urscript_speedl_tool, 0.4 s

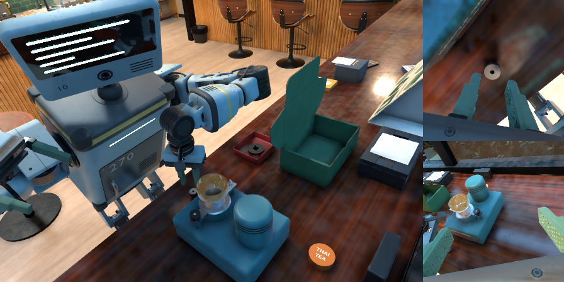R -347 328 365, 89 42 -15, -19 7 -98, 110. L -135 588 596, 0 100 -1, -98 0 21, 32. Base. Camera 650, -7 60 80, 99 12 0

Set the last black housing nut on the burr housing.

speedl(in_tool([0.000, 0.000, 0.000, 0.00, 0.00, 0.00]), a=5) # right
rq_move(0) # right
speedl(in_tool([0.000, -0.003, 0.024, 0.00, 0.00, 0.00]), a=5) # left
rq_move(158) # left
set_base([0.000, 0.000, 0.000])
